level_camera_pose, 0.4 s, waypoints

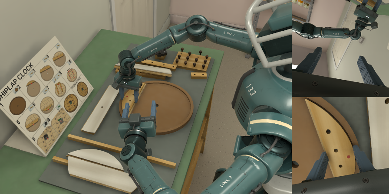R -85 1015 1091, 1 100 0, -94 0 33, 54. L -28 785 804, 9 0 100, -98 18 9, 78. Base. Camera 1054, -1 68 73, 100 1 0
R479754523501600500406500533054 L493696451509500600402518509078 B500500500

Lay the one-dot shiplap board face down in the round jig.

R479754523500600500406500533069
